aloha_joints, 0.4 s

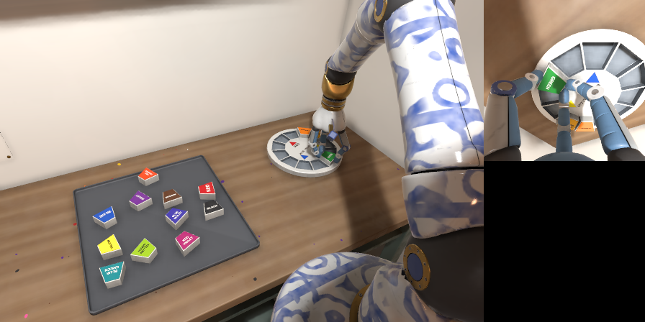R joints 24 48 -4 86 3 46 -53, 538 -237 834, 0 -1 -100, 91 42 0, 28, tips 0 -45 148, 9 4 148, -9 4 148. Torso joints 525. Base. Camera -7 309 1385, 69 -36 -63, -45 -89 3
[0.414, 0.839, -0.064, 1.500, 0.056, 0.803, -0.930, 0.20, 0.000, -0.045, 0.148, 0.009, 0.004, 0.148, -0.009, 0.004, 0.148, 0.525, 0.000, 0.000, 0.000]

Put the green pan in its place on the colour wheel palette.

[0.414, 0.839, -0.064, 1.500, 0.056, 0.803, -0.930, 0.31, 0.000, -0.060, 0.147, 0.013, 0.006, 0.148, -0.013, 0.007, 0.148, 0.525, 0.000, 0.000, 0.000]
